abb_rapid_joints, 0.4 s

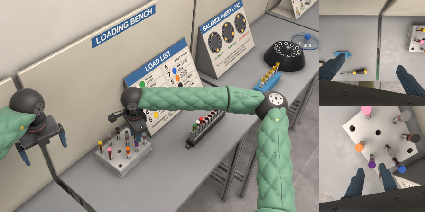R joints 110 50 -100 105 103 -91 -28, 758 -245 138, 0 0 -100, 99 -13 0, 33. L joints 122 35 -97 97 -63 98 -117, 733 101 328, 0 0 -100, 0 -100 0, 110. Torso joints 523. Camera 20 192 1142, 57 -43 -70, -60 -80 0
T_ROB_R: MoveAbsJ [109.5,49.6,-100.1,105.3,102.9,-91.3,-27.9], vmax, fine, tool0;
T_ROB_R: g_MoveTo 33.4;
T_ROB_L: MoveAbsJ [122.1,35.1,-96.8,97.5,-63.0,98.1,-117.2], vmax, fine, tool0;
T_ROB_L: g_MoveTo 110.0;
Set_torso [522.5];

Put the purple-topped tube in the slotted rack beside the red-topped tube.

T_ROB_R: MoveAbsJ [109.3,49.7,-100.3,105.4,102.7,-90.7,-27.4], vmax, fine, tool0;
T_ROB_L: MoveAbsJ [122.1,35.1,-96.8,97.4,-62.9,98.2,-117.3], vmax, fine, tool0;
